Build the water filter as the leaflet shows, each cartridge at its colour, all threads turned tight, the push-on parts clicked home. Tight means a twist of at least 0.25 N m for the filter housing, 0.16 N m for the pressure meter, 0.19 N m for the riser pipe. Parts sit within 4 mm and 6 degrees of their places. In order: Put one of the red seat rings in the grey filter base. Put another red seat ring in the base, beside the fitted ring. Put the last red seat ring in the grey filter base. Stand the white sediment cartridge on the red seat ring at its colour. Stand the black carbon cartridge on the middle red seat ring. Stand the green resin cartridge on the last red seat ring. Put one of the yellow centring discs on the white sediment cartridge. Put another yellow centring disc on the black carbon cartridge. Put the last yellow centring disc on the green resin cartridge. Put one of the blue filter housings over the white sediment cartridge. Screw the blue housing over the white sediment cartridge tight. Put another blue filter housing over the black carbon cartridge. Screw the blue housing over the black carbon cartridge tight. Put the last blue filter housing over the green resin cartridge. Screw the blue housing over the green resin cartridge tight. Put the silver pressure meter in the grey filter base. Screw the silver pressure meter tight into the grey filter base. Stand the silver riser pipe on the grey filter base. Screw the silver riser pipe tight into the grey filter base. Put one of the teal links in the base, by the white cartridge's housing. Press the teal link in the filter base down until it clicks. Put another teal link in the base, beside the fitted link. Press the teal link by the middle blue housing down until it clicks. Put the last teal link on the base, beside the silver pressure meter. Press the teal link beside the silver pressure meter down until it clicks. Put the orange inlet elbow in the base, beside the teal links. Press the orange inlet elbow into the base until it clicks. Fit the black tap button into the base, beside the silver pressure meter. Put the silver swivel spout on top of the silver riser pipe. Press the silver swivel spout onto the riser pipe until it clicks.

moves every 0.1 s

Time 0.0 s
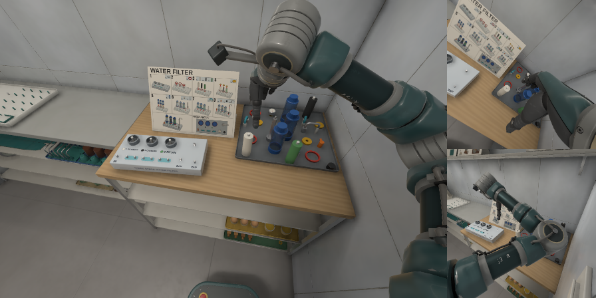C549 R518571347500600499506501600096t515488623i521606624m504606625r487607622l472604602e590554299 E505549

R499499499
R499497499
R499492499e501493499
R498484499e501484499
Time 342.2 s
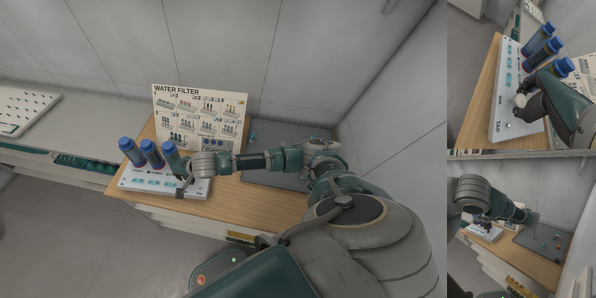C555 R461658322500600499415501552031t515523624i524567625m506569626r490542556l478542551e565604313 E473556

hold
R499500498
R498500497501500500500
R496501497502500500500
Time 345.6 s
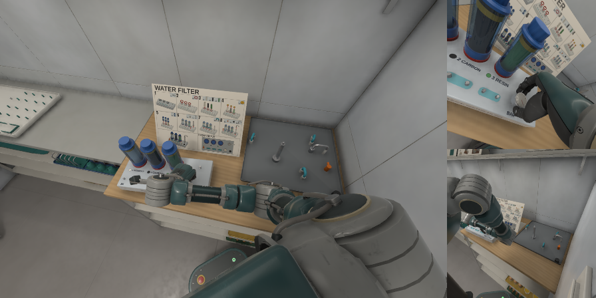C555 R459662321504600501523498597030t514524624i524568626m506570626r489543556l478542551e534628292 E473556

R499499499500500500500
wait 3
R500500497t501510498i499495499m500493498
R500501496t500502500i500499500m500499500
Rt500499500i500501500m500501500
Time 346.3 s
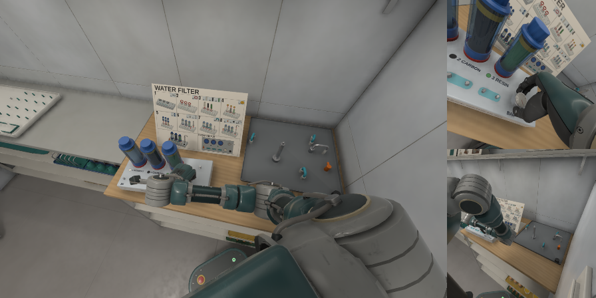C555 R459662321504600501523498597032t514523624i525569626m507571627r489543556l478542551e534628292 E473556

R500501497500496499500t500498500i500501500m500501500
R500501498499478500500t500497500i500501500m500501500
R500500499499458501500t500497500i500501500m500501500
R501499499498447502500t500493500i499508499m500506499r500499502l500499502e556475529
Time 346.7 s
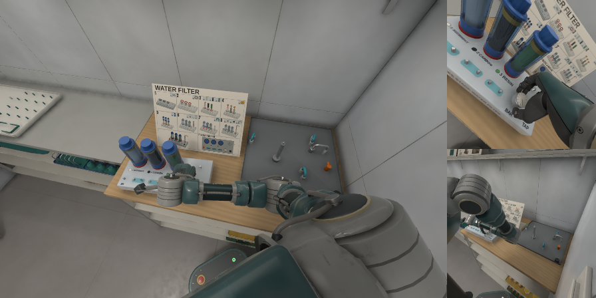C555 R459662321503600502486499599037t514520624i525571626m506574627r489543556l478542551e542626295 E473556

R501499499498444502500i499509499m500507498r501497504l500499503
R500499499498443502500m500505499r500498506l501498505
R500500498498443501500i500502500r500499504l501499503
R500499498499444500500m500499500l501498504e529456535
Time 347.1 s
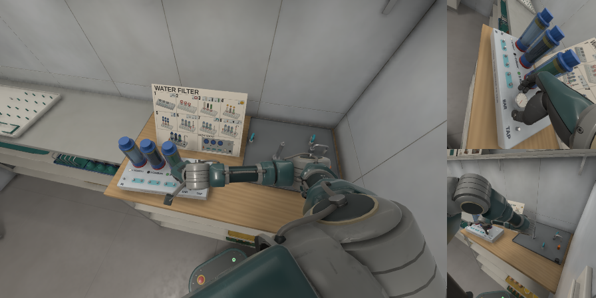C555 R459663320501600501420500560050t514515624i524579625m506580625r490540562l478540556e560612307 E473556

R500499499499445500500t501500500m500499500r500500502
R500499500499450501500r500500502l501499503
R499499500499455501500r500500502
R500499499499458500500r500500502e488463528
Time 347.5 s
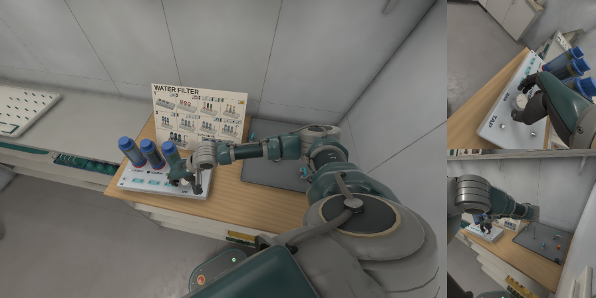C556 R459662320500600501400500504049t515515624i524579625m506579625r490540564l479539559e563596320 E473556

R500498500499459500500r500500502l500500501
R499498500499460500500
R499499499499458500500
R499499498499453500500
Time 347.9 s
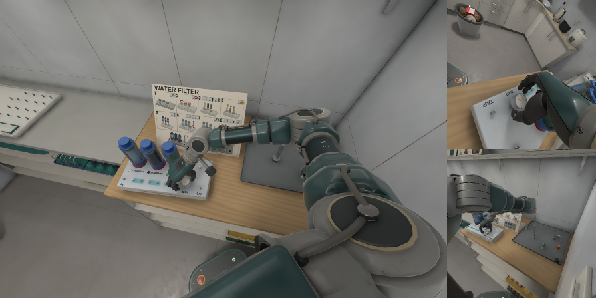C556 R459663320500600500414500450049t515515624i524579625m506579625r490540566l479539560e556588327 E473556

R499499498499457500500
R499499498499474500500
R500499498500491500500
hold
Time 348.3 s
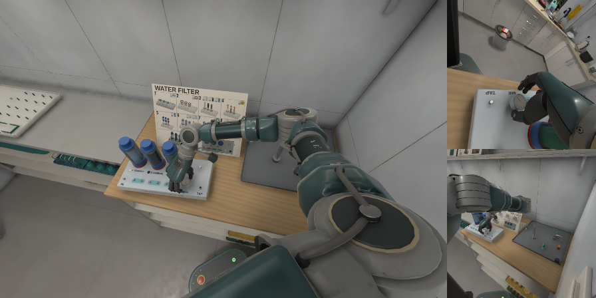C556 R459662320499600500440499420049t515515624i524579625m506579625r490540566l479539560e548589329 E473556

hold
hold
hold
R501500500t500504500i500495500m500495500
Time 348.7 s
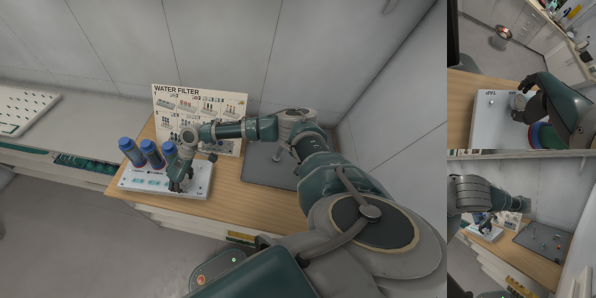C556 R459662320499600500440499420049t515515624i524579625m506579625r490540566l479539560e548589329 E473556

R503499502t500510500i500490500m500490500
Rt500512500i500488500m500488500
Rt500510500i500495500m500495500
Rt500498500i500495500m500499500
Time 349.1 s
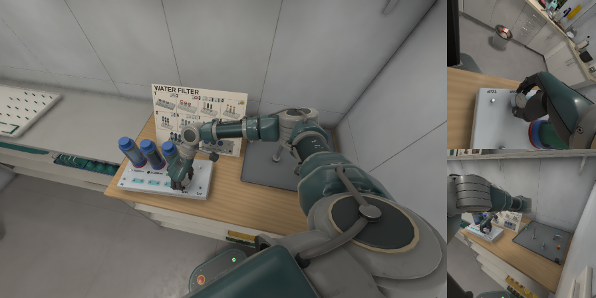C556 R460662320499600500440499420033t515522625i524569626m506571626r490540566l479539560e548589329 E473556

R500500499500504500500t500505498i499497499m500496498l500500499
R499501499500521500500t501512497i499494498m500492497r500500497l501500498
R499500499501539500500t501514497l501500497
R499500498501547500500t501512498i499496499r500500497e532506488
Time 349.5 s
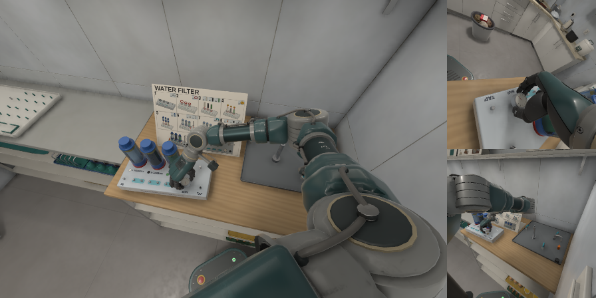C555 R460662320500600500421500439031t515523624i524568625m507570625r490540564l479539558e554589328 E473556

R498500498500546501500t501513497i499495499m499493498r500500497l501500497e530521479
R498500498500546501500t501515497i499494499m499492498r500500497e526537467
R498500498501547501500t502516496i499493498m499491497l500500498e519549456
R498500499501550500500r500501497l500500498e510549454
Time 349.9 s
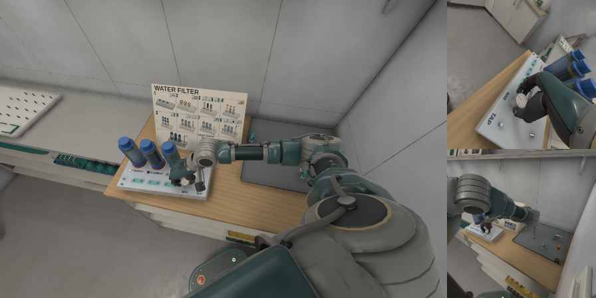C556 R459662320499600500400499498031t515523624i524568625m506570625r490540561l479539555e564601316 E473556

R498500499501553500500l500501498
R498500499501555500500r500501497l500501498
R498500499501556500500
R498499500501557500500
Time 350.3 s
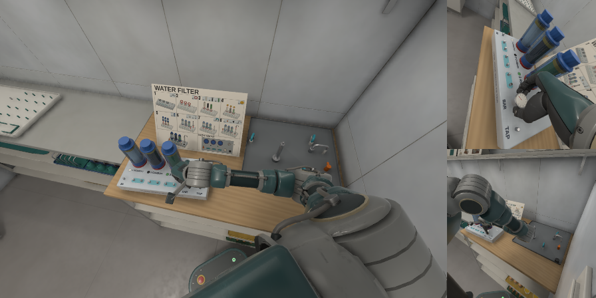C555 R459662321499600499432500573030t515523624i524568625m506570625r490541557l479540552e561619299 E473556

R498499500501557499500t502516496r500501499l500501499
R499499500501557499500e447530464
R499499499501557499500
R499498499501552499500r499501499l500501499e447512479
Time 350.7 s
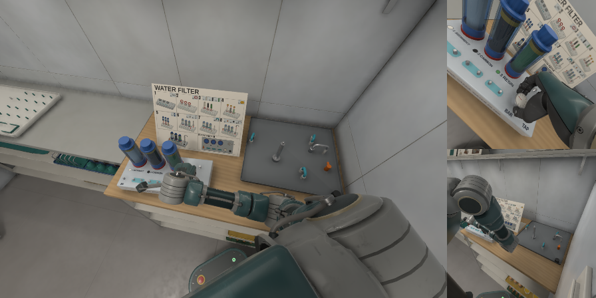C555 R459662322499600500503500600030t515524624i524568625m506570625r490542557l478541551e542631284 E473556

R499498498501534499500
hold
hold
hold
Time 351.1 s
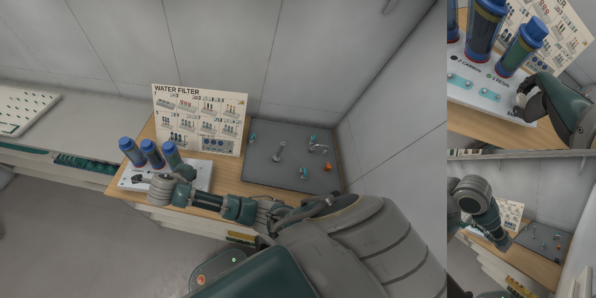C555 R459662321500600500523500597030t515524624i524568625m506570625r490542556l478542551e534632281 E473556

hold
Rt501511498i499495499m500493498
Rt500503500i500499500m500498500
Rt500499500i500501500m500501500
R499499498500497500500t500499500i500501500
R500500499500479500500t500498500i500501500m500501500
